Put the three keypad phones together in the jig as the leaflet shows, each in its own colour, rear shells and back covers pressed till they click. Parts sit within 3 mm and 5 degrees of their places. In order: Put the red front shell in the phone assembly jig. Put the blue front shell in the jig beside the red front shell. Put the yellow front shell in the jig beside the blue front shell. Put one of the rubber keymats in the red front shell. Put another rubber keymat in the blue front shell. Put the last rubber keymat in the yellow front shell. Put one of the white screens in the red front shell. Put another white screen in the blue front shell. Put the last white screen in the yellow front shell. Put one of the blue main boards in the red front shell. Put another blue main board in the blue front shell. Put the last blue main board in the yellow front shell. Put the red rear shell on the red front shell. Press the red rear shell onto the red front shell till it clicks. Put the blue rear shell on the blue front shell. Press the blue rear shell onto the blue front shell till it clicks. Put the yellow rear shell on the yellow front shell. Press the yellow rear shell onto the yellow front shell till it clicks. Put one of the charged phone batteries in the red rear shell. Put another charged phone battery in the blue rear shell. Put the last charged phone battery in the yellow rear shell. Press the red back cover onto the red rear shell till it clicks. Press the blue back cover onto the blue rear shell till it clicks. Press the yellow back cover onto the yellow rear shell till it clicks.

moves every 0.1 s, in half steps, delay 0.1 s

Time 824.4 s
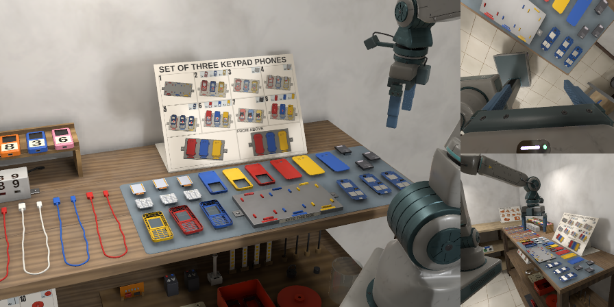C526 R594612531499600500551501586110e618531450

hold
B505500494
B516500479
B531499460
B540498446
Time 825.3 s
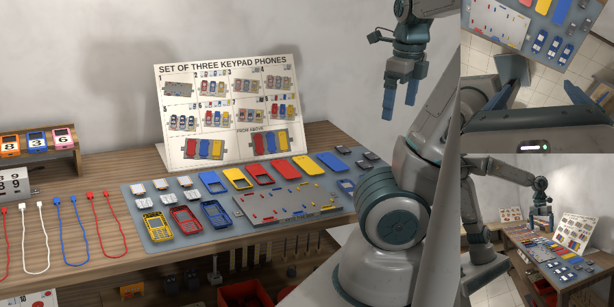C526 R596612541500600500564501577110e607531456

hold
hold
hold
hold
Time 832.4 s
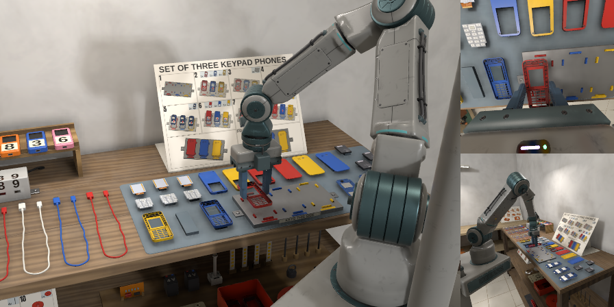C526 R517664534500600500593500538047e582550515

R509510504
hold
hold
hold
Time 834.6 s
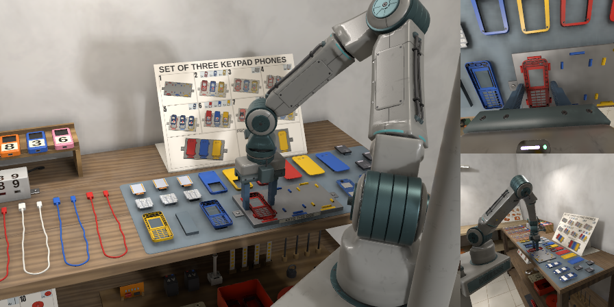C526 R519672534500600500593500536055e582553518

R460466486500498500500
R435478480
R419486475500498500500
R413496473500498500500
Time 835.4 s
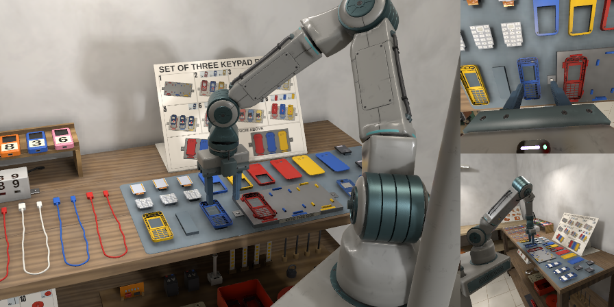C526 R497665527500600500593500538055e566554519

R490510498
R500506500
hold
hold
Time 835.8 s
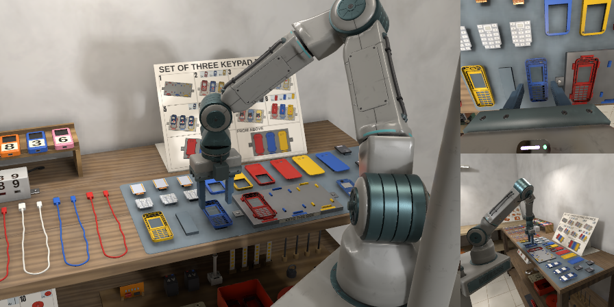C526 R493667526500600500592500539055e564555521

hold
hold
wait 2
R500518500
R500532500
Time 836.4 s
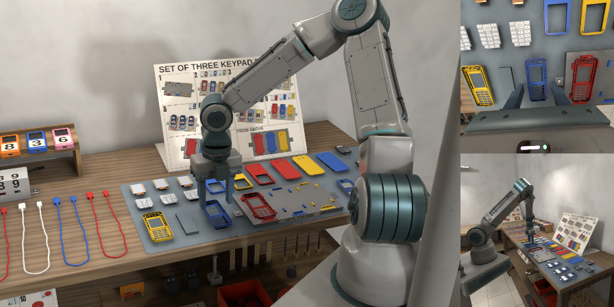C526 R493667526500600500592500539055e564555521

R500536500
R500524500
R500512498
hold
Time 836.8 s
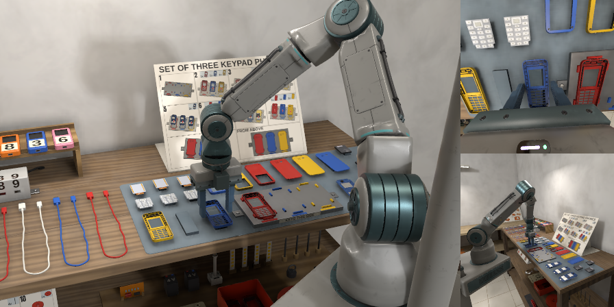C526 R493673526500600500592500538055e562558523

hold
R500500500500500500490
hold
hold
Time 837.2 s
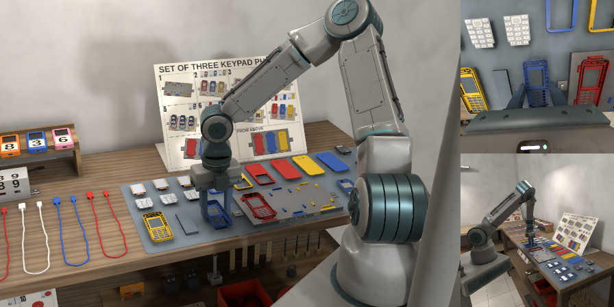C526 R493673526500600500592500539047e561558523

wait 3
R500484500
R504468503
R521460508
R540464514
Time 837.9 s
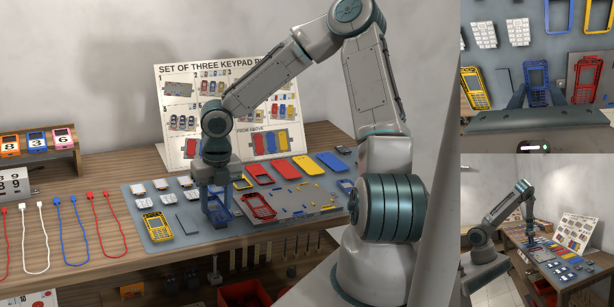C526 R494669526500600500592500539047e563557522

R565472522500502500500
R580482527
R590490531e568480474
R592496532
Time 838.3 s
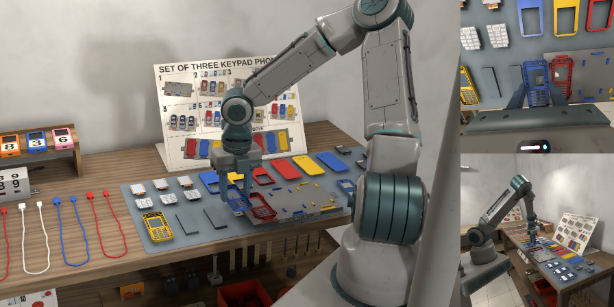C526 R507664531499600500593501538047e574552518

R592500532500502498500
R592504530
R586508528
R579512525
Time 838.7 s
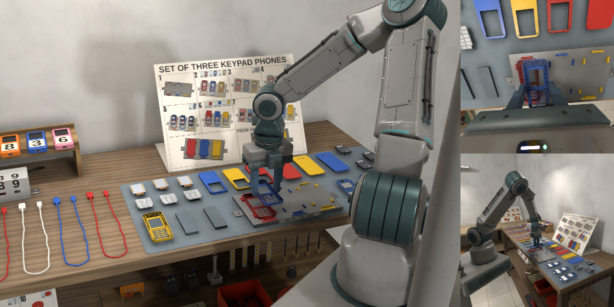C526 R525664537500600500593500537047e587549513

R561514522
R544514516
R523512508
R509510504
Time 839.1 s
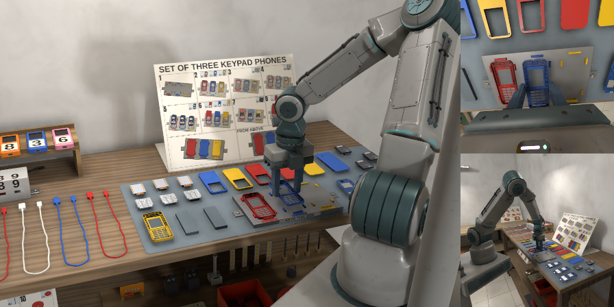C526 R536667541500600500593500537047e596550511

hold
R498502500
hold
hold
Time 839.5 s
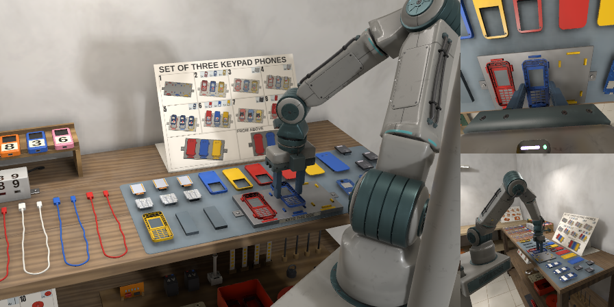C526 R537668541500600500593500537047e596551511

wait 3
R500510500
R500520502
R500522500
R500518500
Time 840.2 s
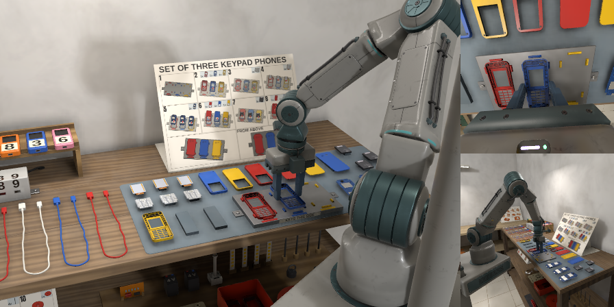C526 R537670541500600500593500537047e596552513

hold
R500504500500500500508
hold
hold
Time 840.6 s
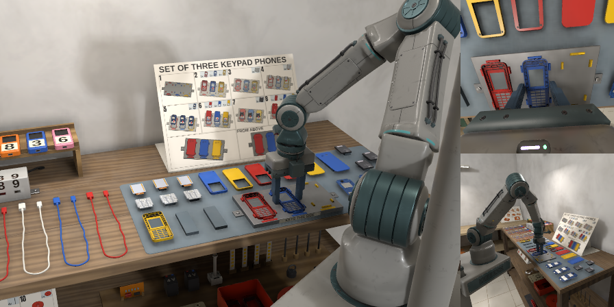C526 R537672541500600500593500537055e595553514

hold
R500484500
R496468499
R475460491
R447462480
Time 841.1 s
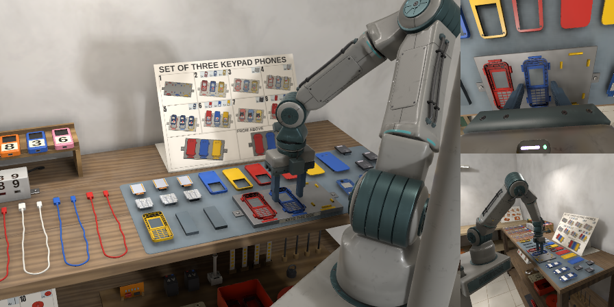C526 R537671541500600500593500537055e596552512

R416470468
R398478460
R388486456
R386492456
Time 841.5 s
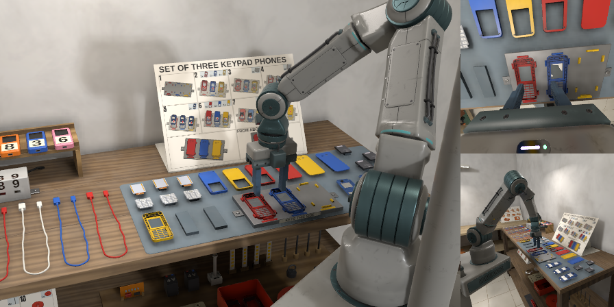C526 R522663536500600500593500537055e587549513

R388496456
R388498456
R388500456
R388502456
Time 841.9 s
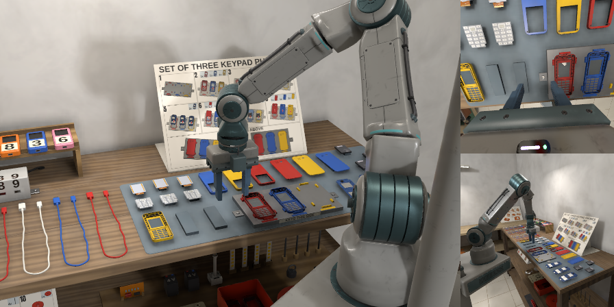C526 R503662528501600500593499537055e570551517

R388506456500500502500
R390508457
R396510460
R407512464
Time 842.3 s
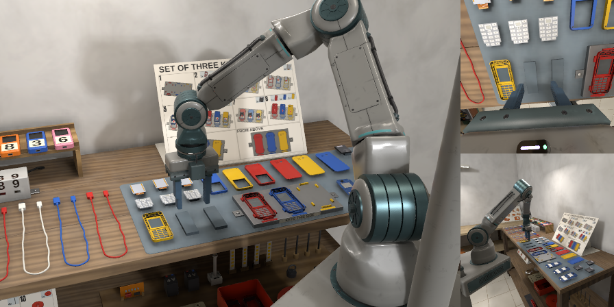C526 R478663518500600500593500537055e551556520

R426514472
R445512477e457536512
R472510489
R491510496
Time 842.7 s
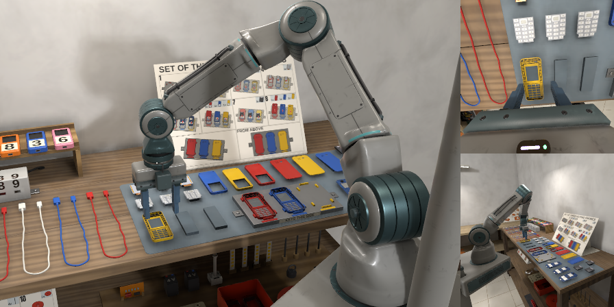C526 R462665512500600500593500537055e538563520

R500506502
R500502500
hold
hold
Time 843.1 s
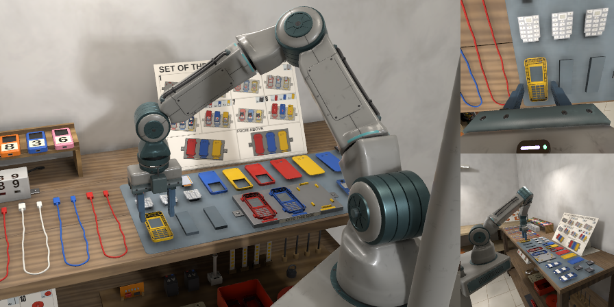C526 R461667511500600500593500537055e537565522

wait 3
R500516500
R500532500
R500534500e492524513
R500524500e497522514
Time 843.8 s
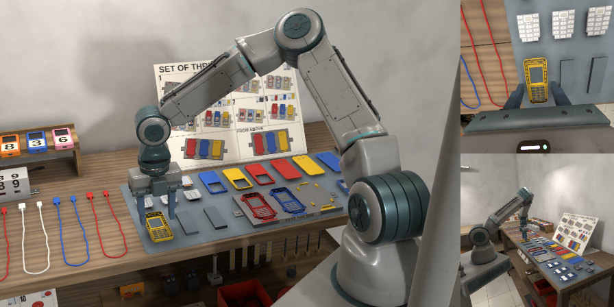C526 R461670511500600500593500537055e536566522

R500512500e500516510
hold
hold
hold
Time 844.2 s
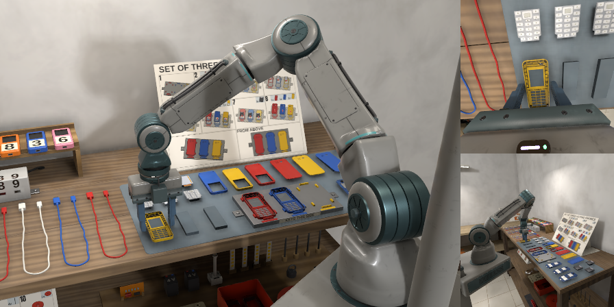C526 R460673511500600500593500537055e535569524

R500500500500500500490
hold
hold
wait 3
R500484500
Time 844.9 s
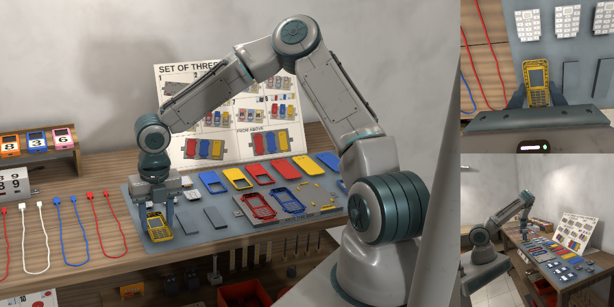C526 R460673511500600500593500537047e535569524

R506470501
R527462509
R553466520
R580472531
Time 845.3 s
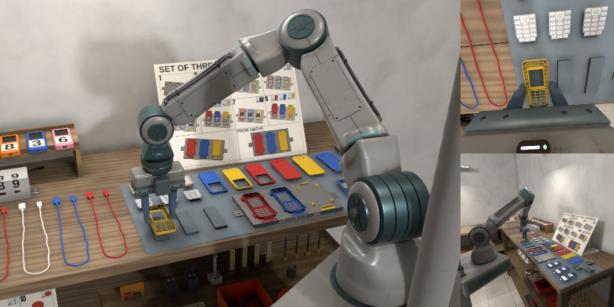C526 R464668512500600500593500537047e538566523

R597480539
R606488540
R606492542
R606494542
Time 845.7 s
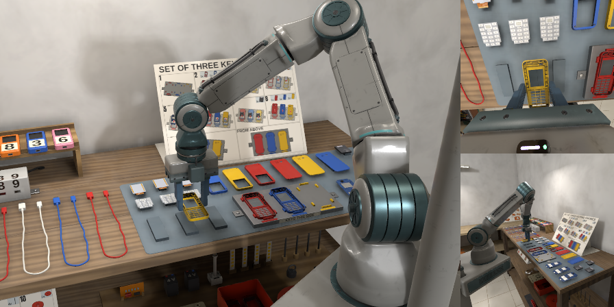C526 R483664520500600500593500537047e555559523

R606496540
R608498541
R608500541
R606500542
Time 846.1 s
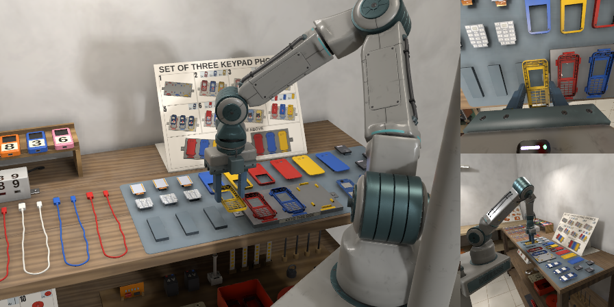C526 R504663528499600500593500537047e574555521

R606500542
R606504540
R608506541
R608506541
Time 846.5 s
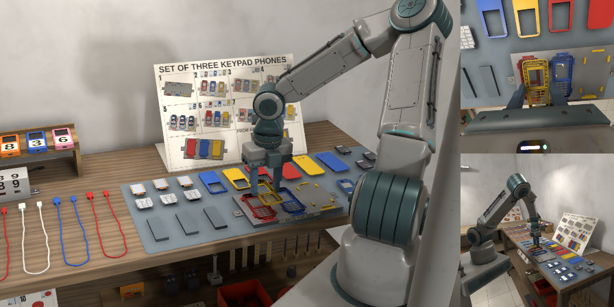C526 R525664537499600500593501537047e592553516

R606508542
R598510539
R589512535
R572510528498500498500
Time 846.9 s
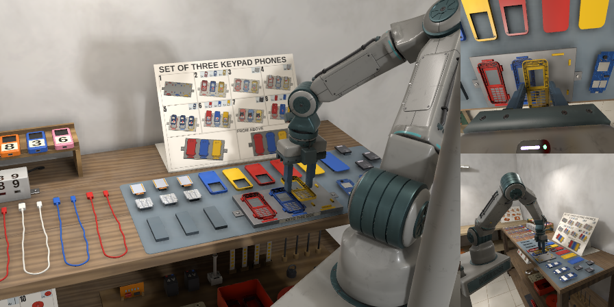C526 R545665545499600500593501537047e607555510

R553510520
R528510511
R511510504
hold
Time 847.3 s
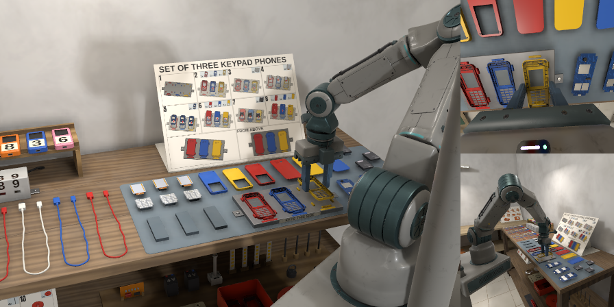C526 R555667549500600499593500537047e613557508

hold
hold
hold
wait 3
R498510500
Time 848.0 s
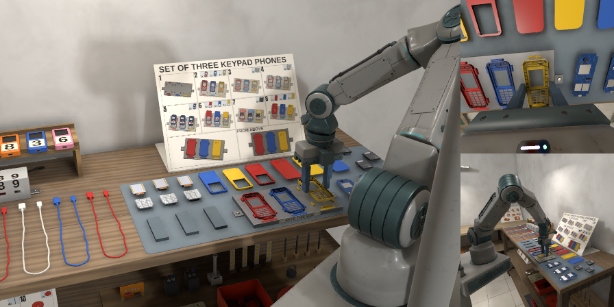C526 R555668549500600499593500537047e613557508

R498520500
R498522500
R500518500
hold
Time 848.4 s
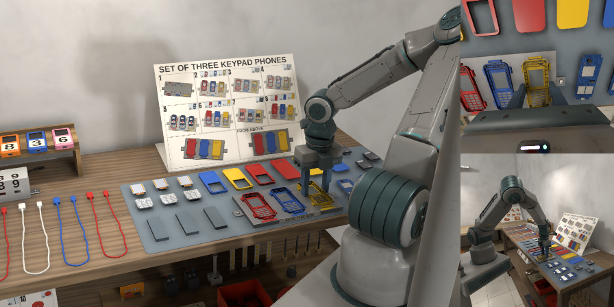C526 R554671549500600499593500537047e613559510

R500504500500500500508
hold
hold
R500500500
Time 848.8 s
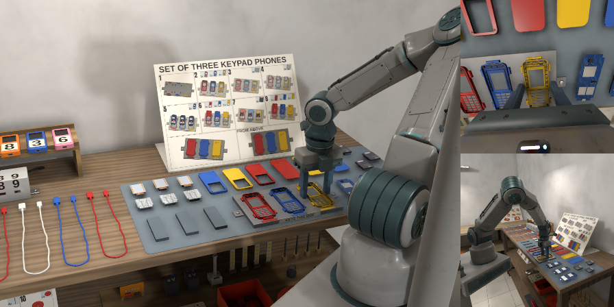C526 R555672549500600500593500537056e613559510

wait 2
R500484500
R496470499
R474460499
R447464500500500500493
R416472501
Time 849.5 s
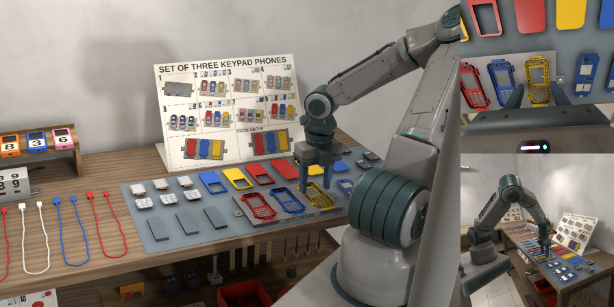C526 R553667548500600500593500537056e612557509

R398480499
R388488499
R386492499
R386496499502502500500
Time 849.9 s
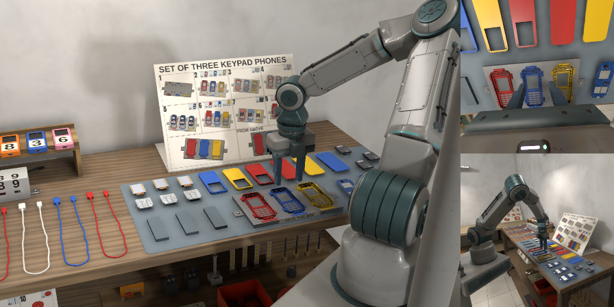C526 R534663548500600500593500537049e600556515

R388498501
R388502499
R388504499
R388506499
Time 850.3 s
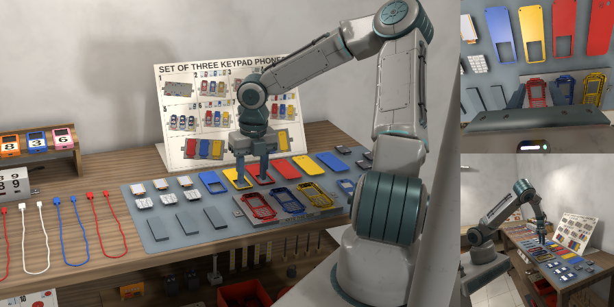C526 R512662548501600500593499536049e584560523

R390508500
R396510501
R406512501
R425512500
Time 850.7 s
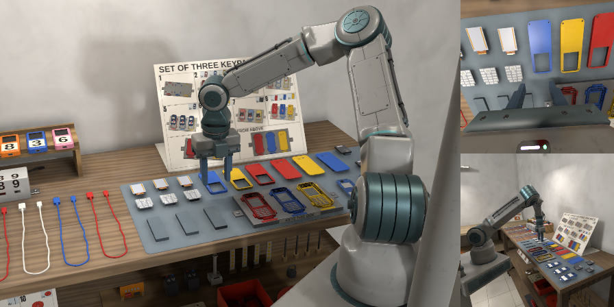C526 R490664548501600500593499536049e566566529

R445512500
R470510498
R490510500
hold
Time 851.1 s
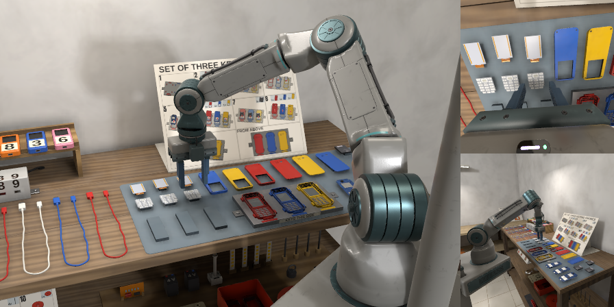C526 R478666548501600500593499536049e556571531

hold
hold
hold
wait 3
R500516500
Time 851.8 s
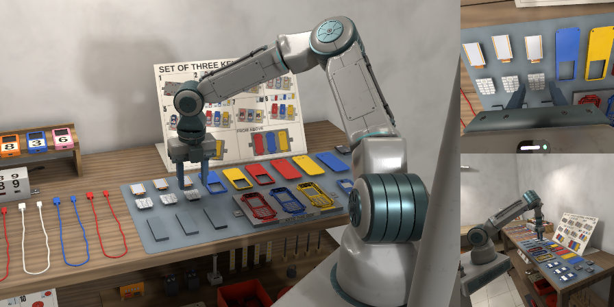C526 R478667548500600500593500536049e556571531

R498532500
R498536500
R498524502
R500510500
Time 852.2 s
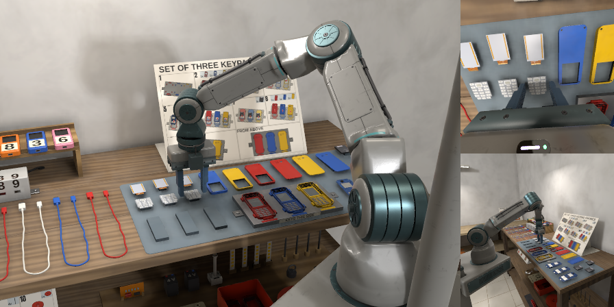C526 R478673548500600500593500536049e555574533

R500504500
hold
R500500500500500500488
hold
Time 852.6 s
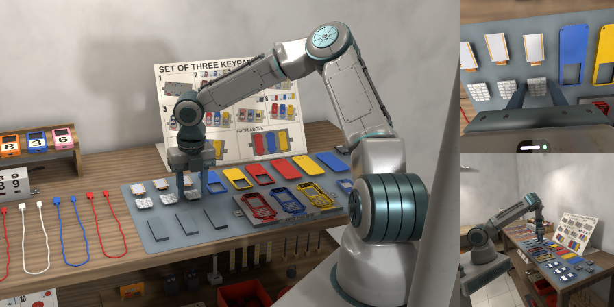C526 R478673548500600500593500536049e555574533

hold
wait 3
R500484500
R504468499
R520460490
